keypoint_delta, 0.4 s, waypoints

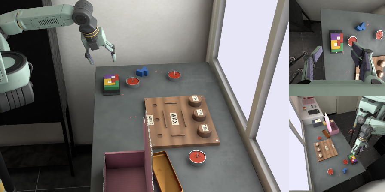R -170 761 1232, 20 94 26, 97 -22 6, 85. Base. Camera 1672, 0 61 79, 100 0 0

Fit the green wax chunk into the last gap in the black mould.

done
